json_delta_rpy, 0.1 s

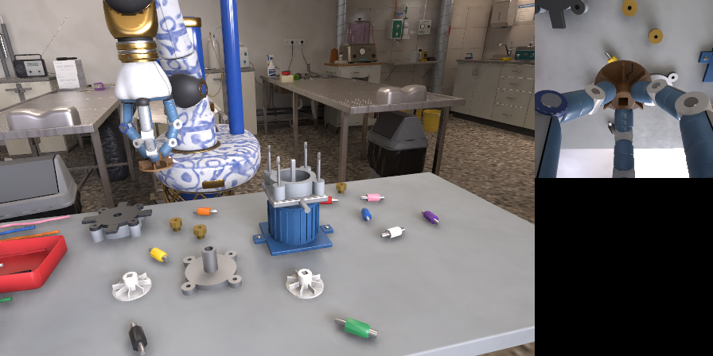R 484 -72 997, 0 1 -100, 52 86 1, 16, tips 0 -17 146, 14 8 146, -14 8 146. Base. Camera 1085 -8 1160, -91 21 -36, 23 97 -3

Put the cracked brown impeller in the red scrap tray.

{"arm": {"position": {"x": -2.9, "y": -25.0, "z": -7.8}, "grip": 0.01}}
